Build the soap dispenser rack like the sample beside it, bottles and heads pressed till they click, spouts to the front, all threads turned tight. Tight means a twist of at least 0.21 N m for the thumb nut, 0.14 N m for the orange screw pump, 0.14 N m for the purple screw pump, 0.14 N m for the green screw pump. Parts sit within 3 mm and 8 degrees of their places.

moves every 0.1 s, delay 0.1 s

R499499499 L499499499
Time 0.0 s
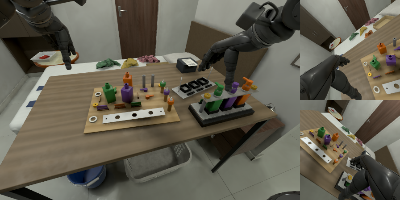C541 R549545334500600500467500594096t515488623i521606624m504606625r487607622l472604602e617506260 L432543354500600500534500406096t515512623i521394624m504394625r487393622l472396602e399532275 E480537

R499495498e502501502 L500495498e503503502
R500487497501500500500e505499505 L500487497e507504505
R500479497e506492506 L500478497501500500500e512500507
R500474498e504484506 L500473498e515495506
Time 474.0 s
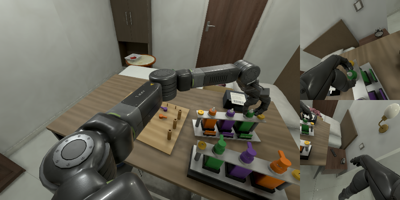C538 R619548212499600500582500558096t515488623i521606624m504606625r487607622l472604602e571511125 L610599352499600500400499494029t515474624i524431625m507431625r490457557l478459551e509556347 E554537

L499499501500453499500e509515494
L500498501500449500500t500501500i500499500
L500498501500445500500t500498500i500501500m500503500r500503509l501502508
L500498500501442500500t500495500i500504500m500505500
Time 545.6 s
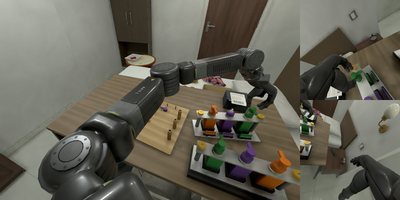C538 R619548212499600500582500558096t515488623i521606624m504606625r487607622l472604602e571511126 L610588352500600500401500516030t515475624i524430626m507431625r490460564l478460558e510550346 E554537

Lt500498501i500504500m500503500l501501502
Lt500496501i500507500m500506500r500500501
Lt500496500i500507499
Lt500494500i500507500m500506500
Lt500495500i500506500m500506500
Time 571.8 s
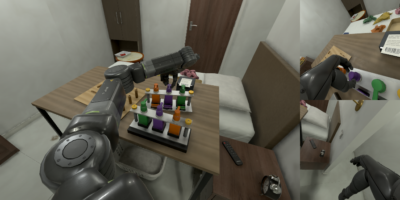C538 R619549213500600500582500558096t515488623i521606624m504606625r487607622l472604602e571511125 L526595410500600500558501419029t515475624i524431625m506431625r490460566l478461559e468555358 E554537

Lt500497500i500504500m500504500r500500501l501500500
Lt500503500i500504500m500504500r500500501
Li500503501m500504501
Li500504500m500504500l500500501
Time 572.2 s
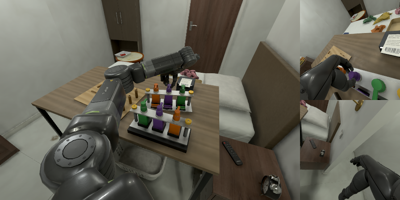C538 R619549213500600500582500558096t515488623i521606624m504606625r487607622l472604602e571511125 L526595410500600500558501419022t515473624i524435625m506435625r490460566l479461559e468555358 E554537

Li500505500m500505500
Lt500499500i500502499m500501499
Lt500493499i499503499m500503499r500500499l500500499
Lt501486497i499506498m500506497r500500497l500500497
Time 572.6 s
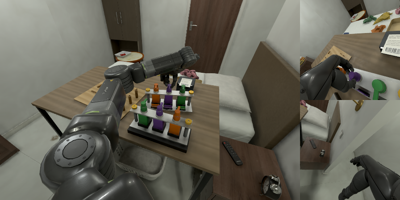C538 R619549213500600500582500558096t515488623i521606624m504606625r487607622l472604602e572511125 L525595410500600500558501419021t515474624i524438625m506438625r490460566l479461560e468555358 E554537

Lt501485496i499508498m500507497l501500497
Li499508497r500500497l501499497
Lt501486496i498510497m499509497r500500497l501499497
L501498499r500500497
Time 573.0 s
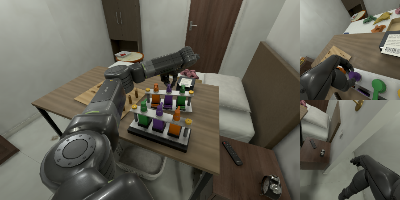C538 R619549213500600500582500558096t515488623i521606624m504606625r487607622l472604602e572511125 L525595410500600500558501419017t515470623i524439625m506439625r490460563l479461556e468555358 E554537

L501497499r500500497l500500498
Lt502484496r500500497l500500498
L500497499t502483495i498510497m500509496l500500498
Lr500499498l500499498
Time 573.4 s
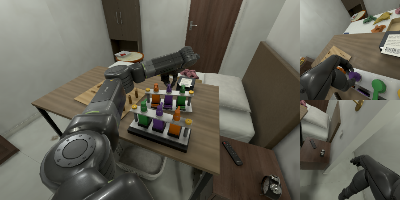C538 R619549213500600500582500558096t515488623i521606624m504606625r487607622l472604602e572511125 L526594410500600500558501419016t515470624i524439625m506440625r490460559l479460553e468555358 E554537

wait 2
L500496499r499499499l500499499
L501496500
hold
Lr500499499
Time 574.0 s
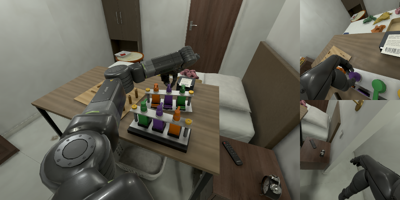C538 R619549213500600500582500558096t515488623i521606624m504606625r487607622l472604602e572511125 L526594410500600500558500419016t515470624i523439626m506440625r490458557l478459551e468555358 E554537

L500496499
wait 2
L500498500
L500500500t501487496i499508497m500507497
Lt500495499i500502499m500502499
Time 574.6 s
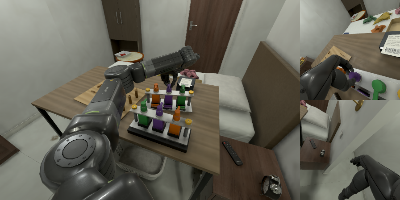C538 R619549213500600500582500558096t515488623i521606624m504606625r487607622l472604602e572511125 L526594410500600500558500419016t515471624i523440625m506440625r490458556l478458551e468555358 E554537

Lt500501500i500499500m500499500
Lt500501500i500498500m500498500
Lt500501500i500498500m500498500
Lt500502500i500498500m500498500
Lt500505500i500493500m500493500r500501501l500501501
Lt500506500i500492500m500492500r500503503
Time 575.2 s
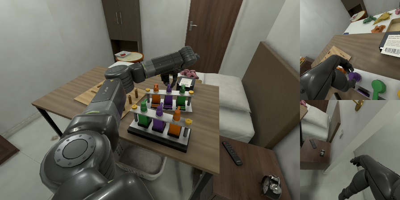C538 R619549213500600500582500558096t515488623i521606624m504606625r487607622l472604602e572511125 L526594410500600500558501419022t515474624i524436626m506437625r490458556l478458551e468555358 E554537

Lt500503500i500494500r500502506l501502505
Ll501501504
Lr500500503
L500497499r500500502l500500502
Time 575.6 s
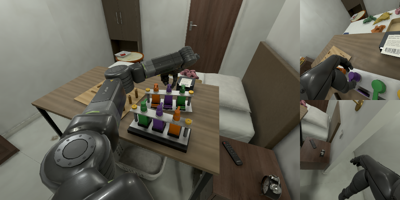C538 R619549213500600500582500558096t515488623i521606624m504606625r487607622l472604602e572511125 L526594410500600500558501419034t515478624i524429626m506429625r490460562l479460555e468555358 E554537

L500493499r500500502
L500487500r500500502l500500502
L500482499500501500500t500503500i500497500m500497500r500500502l500500502
L499471497500507500500t500508500i500492500m500491500r500500502
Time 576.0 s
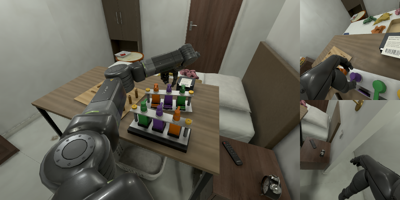C538 R619549213500600500582500558096t515488623i521606624m504606625r487607622l472604602e572511125 L526592410500600500558500419034t515478624i524429626m506429625r490460564l478461557e469555358 E554537

L497460493500514500500l500500502
L493454484500518500500i500495500e478482499
L489457475500519500500l501500501
L486468467499518500500
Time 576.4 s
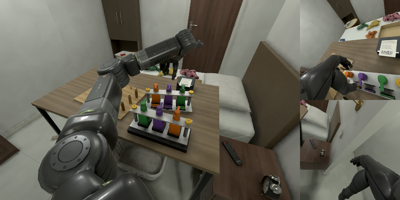C538 R619549213499600500582500558096t515488623i521606624m504606625r487607622l472604602e571511125 L524575406500600501541501409050t514485624i524421626m506420625r490460566l478461559e464549358 E554537

L485479464499517500500
L487493470499513500500
L492501480500509500500
L497504490
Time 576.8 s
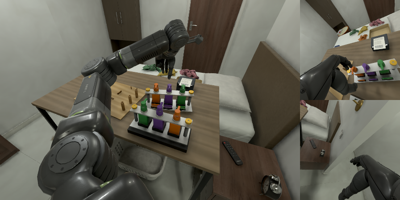C538 R619548213500600500582500558096t515488623i521606624m504606625r487607622l472604602e572511126 L518568393500600501521501402050t514486624i524421626m506420625r490460566l479461560e452548356 E554537

hold
L500500500499500500500
hold
L500499500
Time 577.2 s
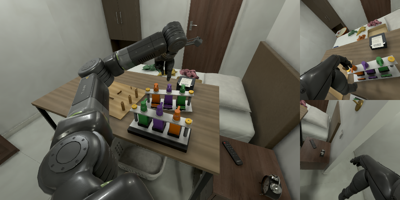C538 R619548213500600500582500558096t515488623i521606624m504606625r487607622l472604602e571511125 L518569392500600500518500402050t514486624i524421626m506420625r490460566l479461560e449548356 E554537

hold
hold
hold
hold
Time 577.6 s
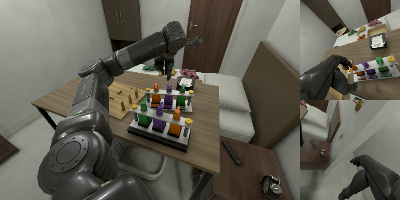C538 R619548213500600500582500558096t515488623i521606624m504606625r487607622l472604602e572511125 L518569392500600500519500402050t514486624i524421626m506420625r490460566l479461560e449548356 E554537

hold
hold
hold
hold
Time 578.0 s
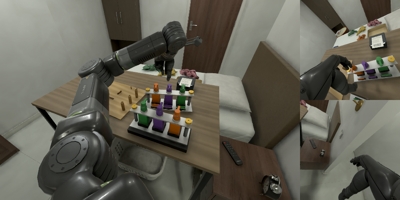C538 R619548213500600500582500558096t515488623i521606624m504606625r487607622l472604602e572511125 L518569392500600500519500402050t514486624i524421626m506420625r490460566l479461560e449548356 E554537

done
